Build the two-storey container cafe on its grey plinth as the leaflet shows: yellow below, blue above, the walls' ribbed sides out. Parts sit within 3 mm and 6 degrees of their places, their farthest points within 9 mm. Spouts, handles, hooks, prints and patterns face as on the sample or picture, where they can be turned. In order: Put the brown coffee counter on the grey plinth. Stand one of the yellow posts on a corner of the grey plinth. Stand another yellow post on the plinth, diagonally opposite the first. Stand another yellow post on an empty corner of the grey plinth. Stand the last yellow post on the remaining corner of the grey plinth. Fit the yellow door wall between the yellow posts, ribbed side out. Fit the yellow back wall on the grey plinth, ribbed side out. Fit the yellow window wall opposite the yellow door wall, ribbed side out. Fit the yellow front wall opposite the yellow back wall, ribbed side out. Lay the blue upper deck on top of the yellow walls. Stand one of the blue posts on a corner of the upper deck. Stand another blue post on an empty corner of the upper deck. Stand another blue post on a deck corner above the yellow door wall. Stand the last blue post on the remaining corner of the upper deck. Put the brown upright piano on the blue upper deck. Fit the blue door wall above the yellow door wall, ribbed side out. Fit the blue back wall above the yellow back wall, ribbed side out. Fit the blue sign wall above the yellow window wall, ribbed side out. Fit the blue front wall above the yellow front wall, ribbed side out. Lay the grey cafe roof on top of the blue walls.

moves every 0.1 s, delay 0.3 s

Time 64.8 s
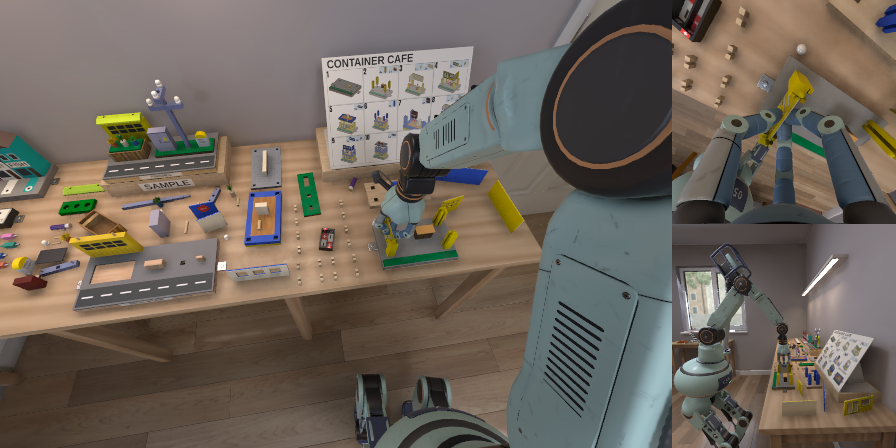C558 R535650342493600501598506517001t500490647i507504645m494504646e548522285

Rt500504498i499498499m501498499
Rt500499500i501500500m499500500
Rt500497500i503501500m497501500
Rt500495500i505502500m495502500
Rm496502500
hold
Rm497501501
Ri501501501
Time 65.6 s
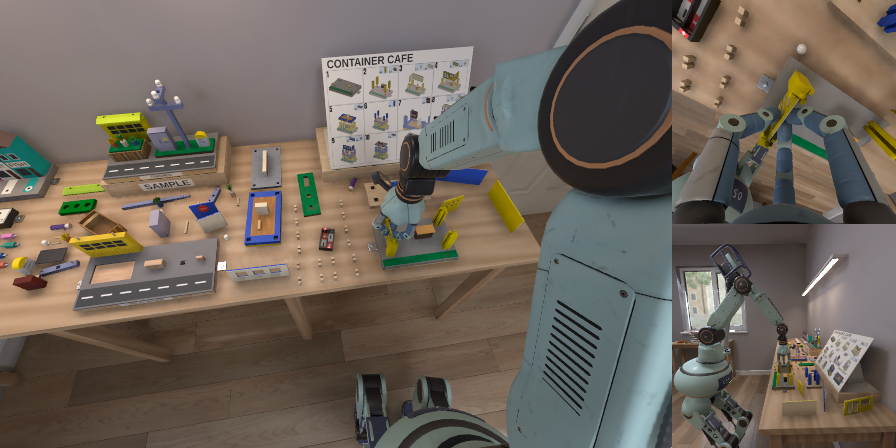C558 R535650342493600501598506517009t500485647i510506645m491506646e548522285

Ri501501501
hold
Rt500501499i501500500m499501500
Ri501500500
hold
Rt500496500i504502500m496502500
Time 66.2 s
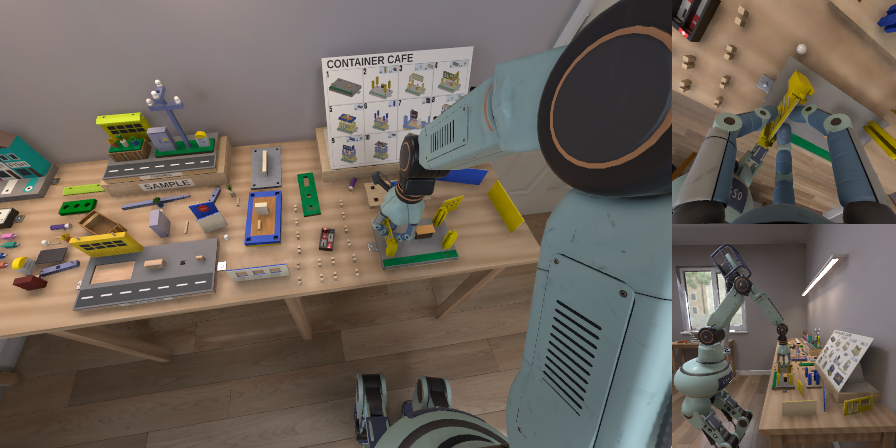C558 R535650342493600501598506517014t500484647i513508646m487507647e548522285

R500491500
R501480500500499500500
R507469503500492500500
R516462506500483500500
R524471508500474500500
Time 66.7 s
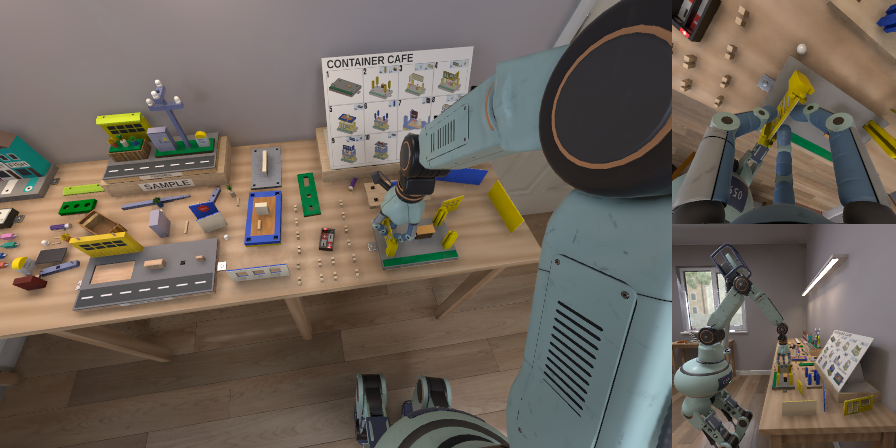C558 R535647342493600501598506517021t500481647i516509646m484509646e548520283

R530486510500468499500
R532497511501465499500
R533500511501464500500
R532500510501464499500
R533500511501464499500
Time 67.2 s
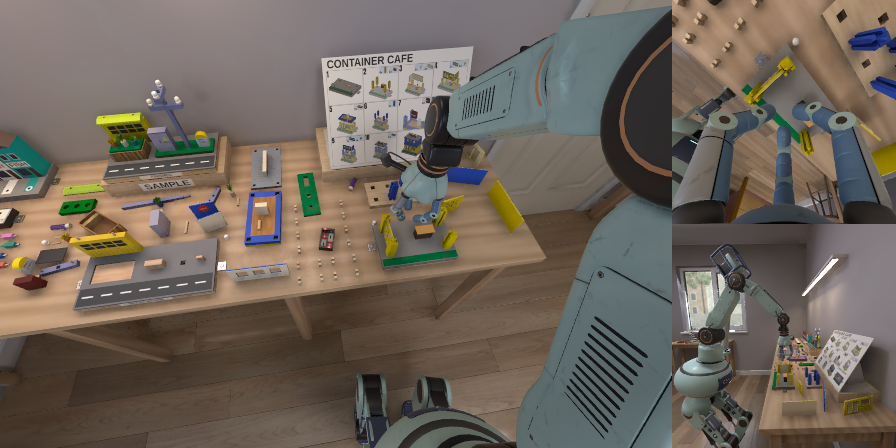C558 R547634346494600499582506557023t500481647i517510646m483510647e553518279

R532500511500464499500
R532500511501464499500
R533501510501464499500
R533500510501464499500
R533500511501464500500
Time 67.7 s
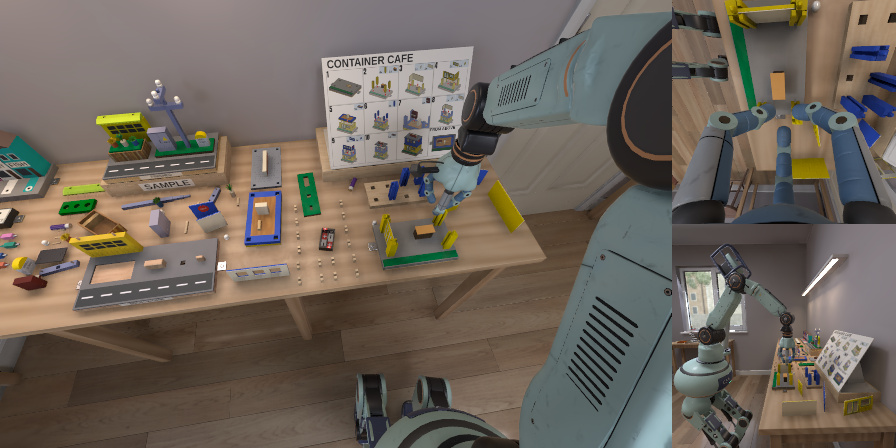C558 R565634352497600496528504596023t500481647i517510646m483510647e559521284

R532500511501464500500
R533501510501464500500
R533501510501463500500
R532501510501464500500
R533500511502464500500
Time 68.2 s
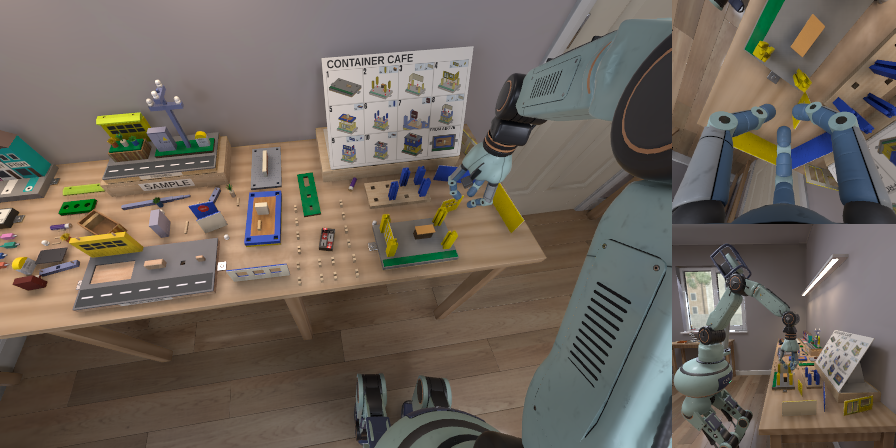C558 R585634358499600497455502589023t500481647i517510646m483510647e566526289

R533500511502464500500
R534500511501463500500
R533501511501464500500
R532502510501465500500
R531511509501466500500
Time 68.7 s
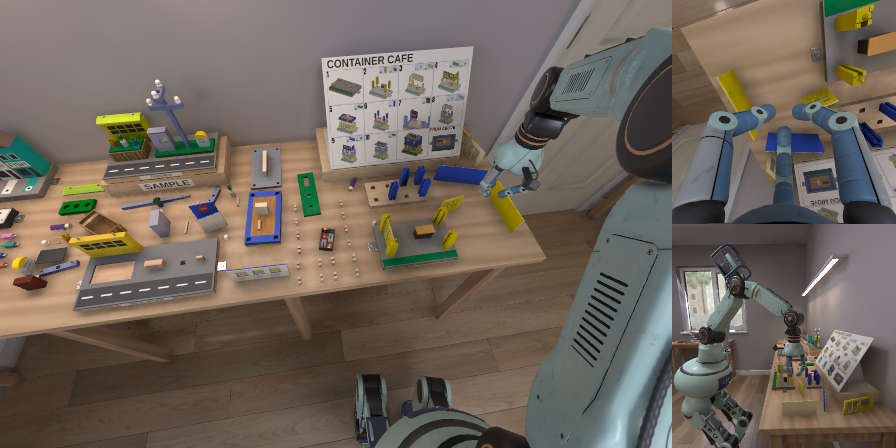C558 R603634364500600498408501540023t500481647i517510646m483510647e574532293

R529522509501468500500
R520527507501478500500
R508525503501490500500
R502515500
R500505500
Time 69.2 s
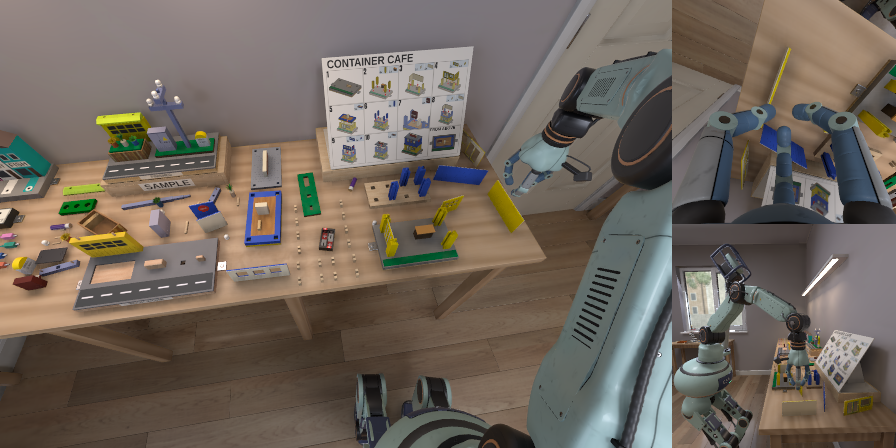C558 R618642369500600499401500484023t500481647i517510646m483510647e582543299

hold
hold
R500507501
R500514501
R500516501
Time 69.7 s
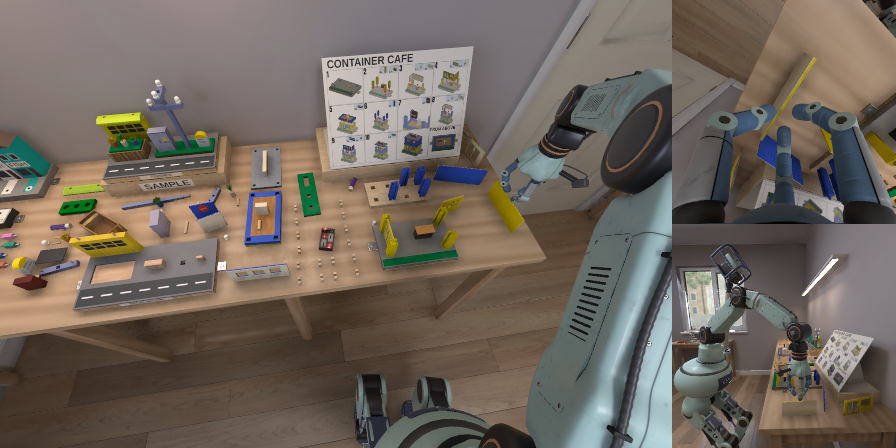C558 R619646369500600500402500481023t500481647i517510646m483510647e583545300

R500513501
R500511500
R500508500
R500505500
R500503500
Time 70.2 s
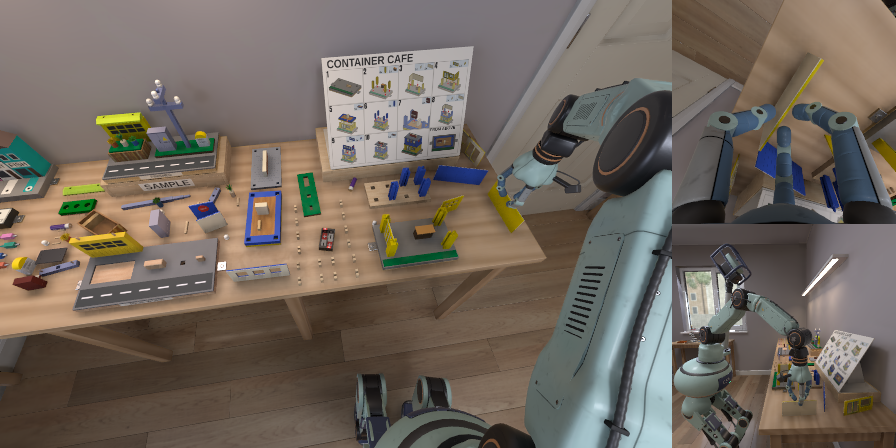C558 R619653370500600500402500481023t500481647i517510646m483510647e584549302

hold
hold
hold
Rt500505500i496498500m504498500
hold
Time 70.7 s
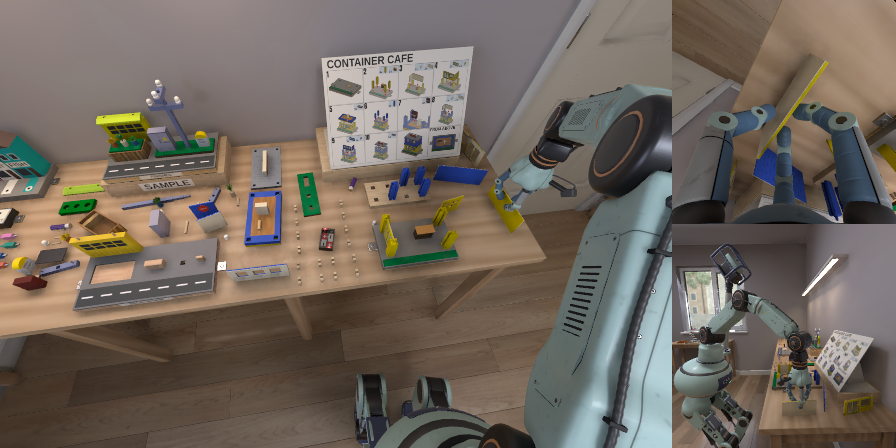C558 R619655370500600500402500481023t500481647i517510646m483510647e584550303

Rt500505500m504498500
Rt500505500i496498500m504497500
Rt500505500i496498500m504497500
Rt500505500i496498500m504497500
Rt500503500i496498500m505497500
Rt500500499i496497500m500500499
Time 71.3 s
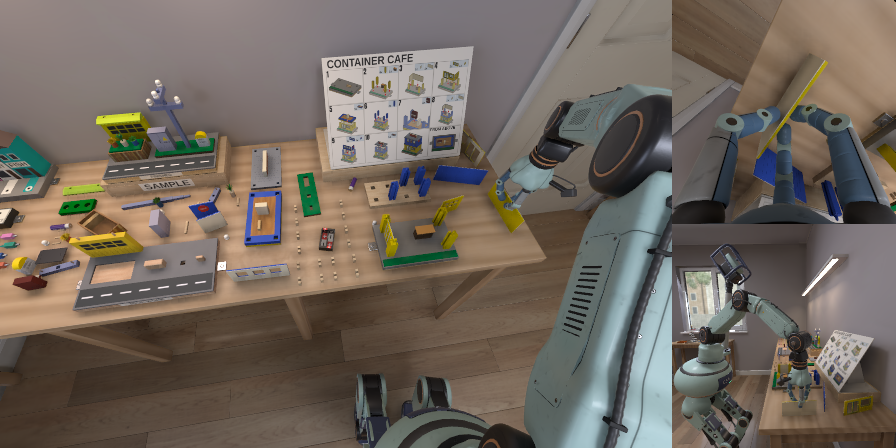C558 R619655370500600500402500481009t500488647i511507646m489506647e584549303

Rt500499499i496497500
Ri495496499m499500499
Rt500501500i499499500m500499500
Rt500506498i496497497m505496498
Rt500510496i493495495m510494495
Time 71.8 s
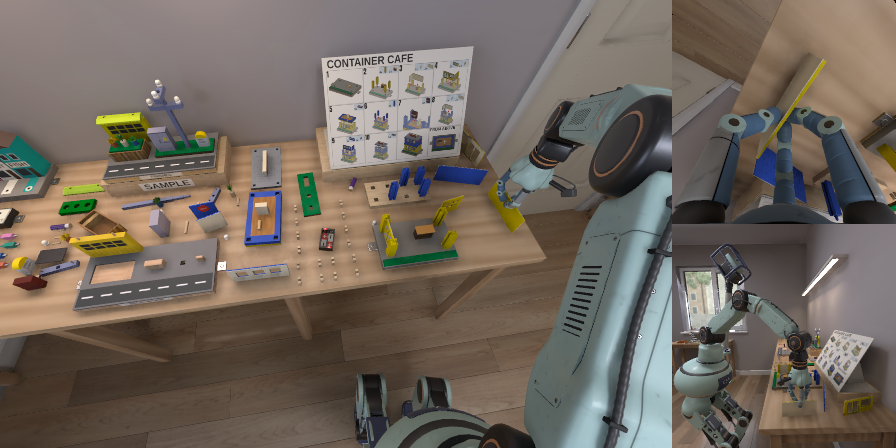C558 R619655370500600500402500481006t500487647i507505647m490506646e584549303

Rt500511494i489492492m512493493
Ri491492493
Rt500510494i490492493m509493494
Rt500510495i491492494m510493494
hold
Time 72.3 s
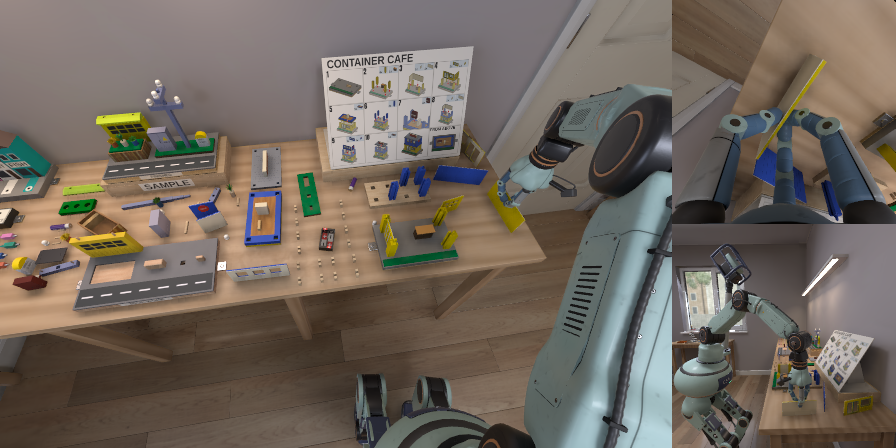C558 R619655370500600500402500481001t500489646i505505646m493505645e584549303

hold
R500492500
R500483500
R500472500
R499463500500501500500
R497454500500503500500
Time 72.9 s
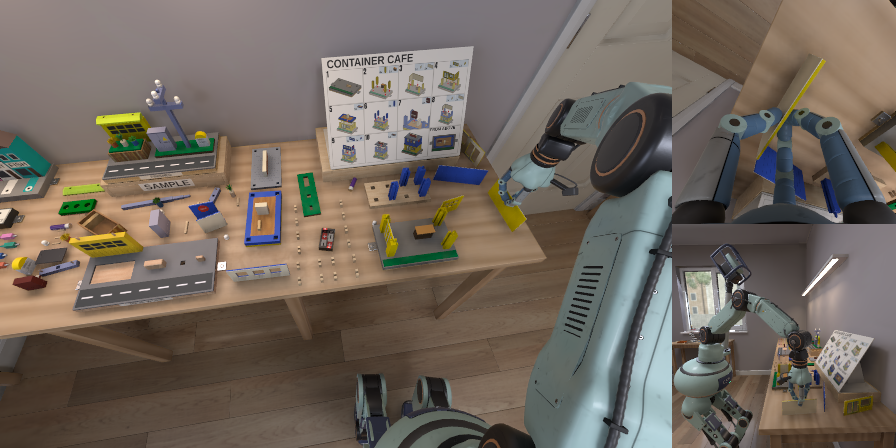C558 R619650370500600500402500481001t500489646i506504646m494505645e584548302

R491453498500506500500
R477461495499515500500
R463473492499525500500
R454486490499531499500
R451495489499533499500
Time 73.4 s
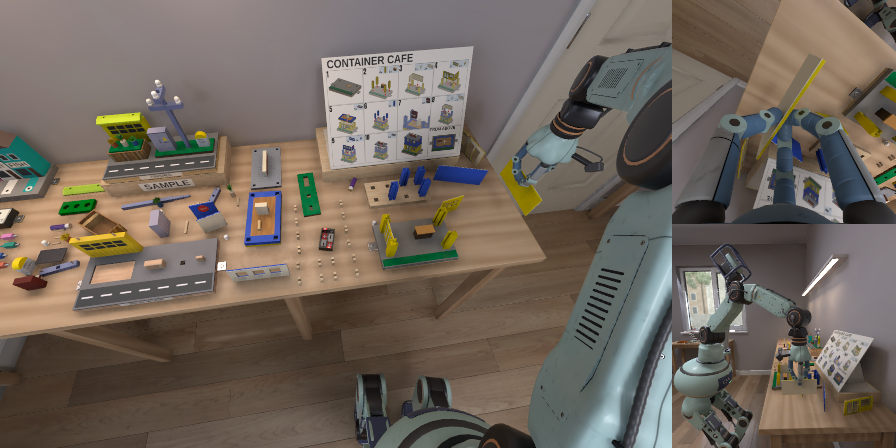C558 R612628368500600500400500499001t500489646i506504646m494505645e579536295

R451499490499534500500
R450500489499535500500
R451501489499534500500i492491494
R450500490499534500500
R451500490499534500500
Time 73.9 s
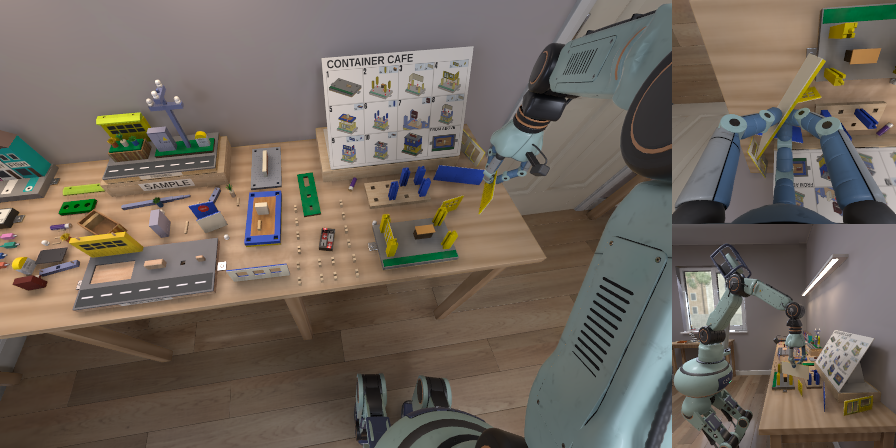C558 R585625362502600499419502559001t500489646i506504646m494505645e566525288

R451500490499534500500
R452500490499534500500
R455501490499532500500
R469507493499522500500
R483513496500513501500
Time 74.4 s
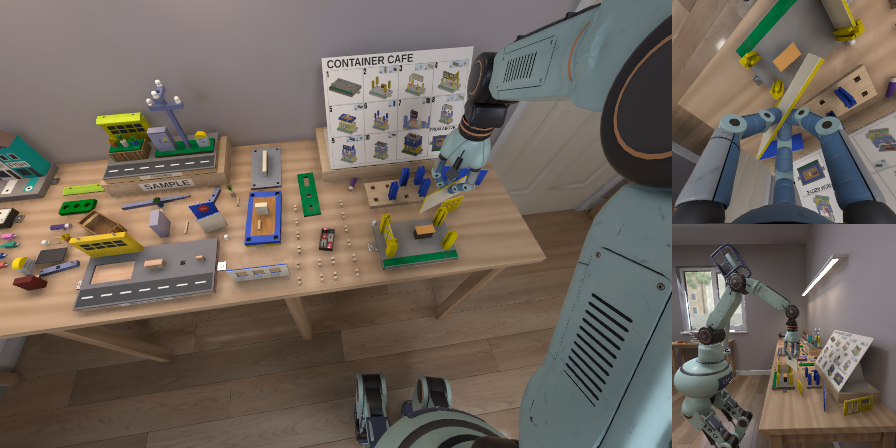C558 R558625357501600497470503595001t500489646i506504646m494504645e555520283

R494510499500505501500
hold
hold
hold
R500503500500502497500
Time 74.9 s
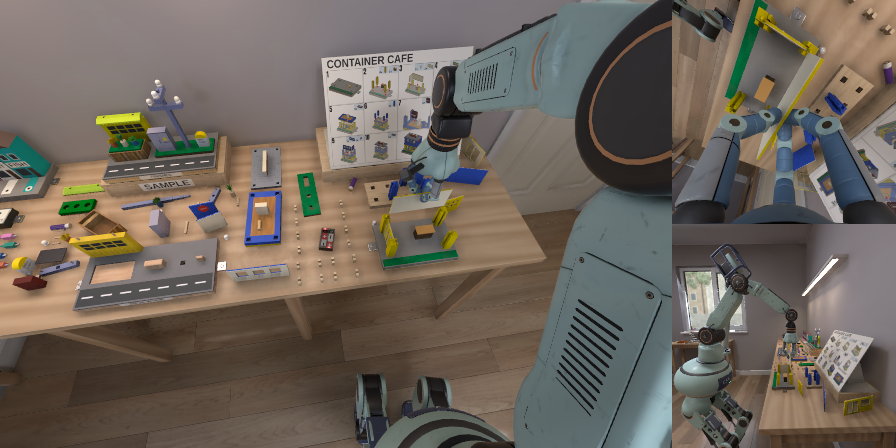C558 R551629355500600497486503599001t500489646i506504646m494504645e552521284

R499507500500503494500
R498507501
R499504501
R501503500
R500504499
R500505500
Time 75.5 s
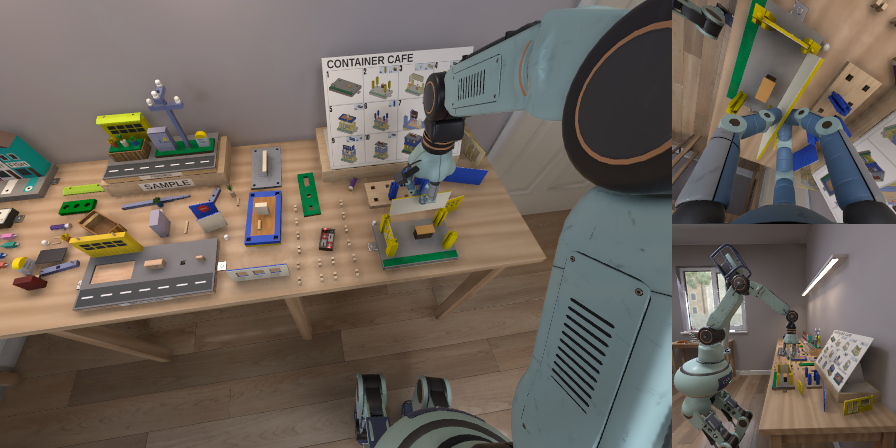C558 R551632355506600496489504599001t500489646i506504646m494504645e551522285

R499505500
R499504500
R499504500
R499504500
R500504500
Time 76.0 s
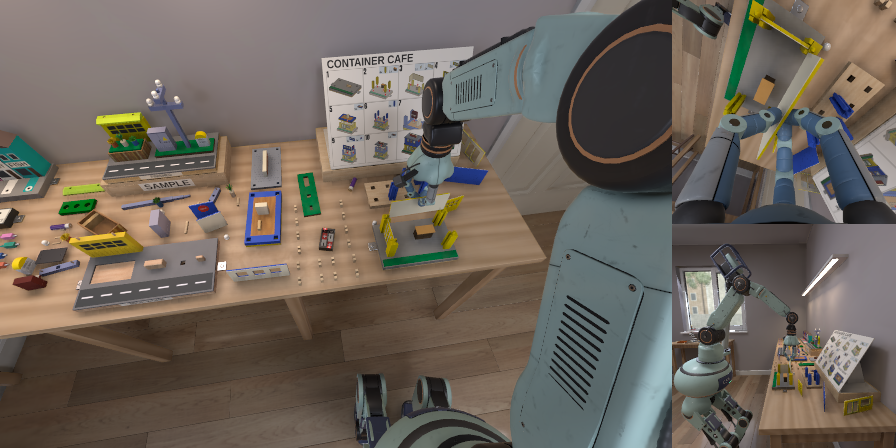C558 R551634355506600496489504599001t500489646i506504646m494504645e551522286

R501503500
R501503500
hold
hold
Rt499511494i493491494
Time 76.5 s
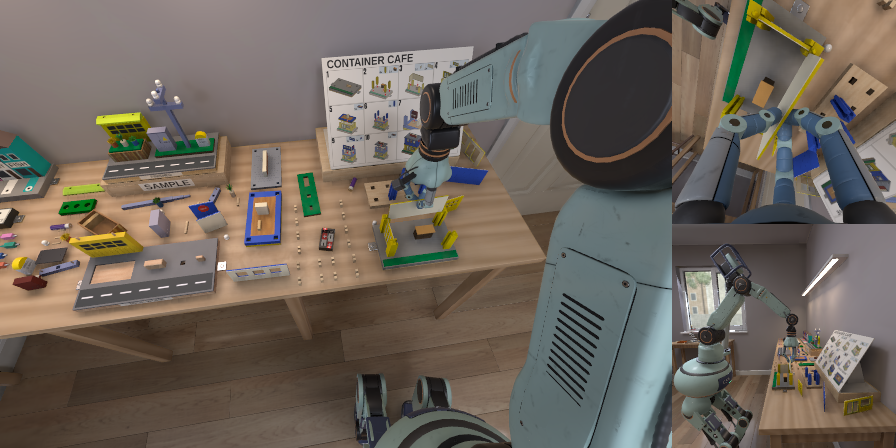C558 R551636355505600497489504599001t500489646i506504646m494504645e551523287

hold
R500502500500500501500
R502510500500500502500
R503518500500500503500
R502519501500500503500
R501517500500500502500
R501516500
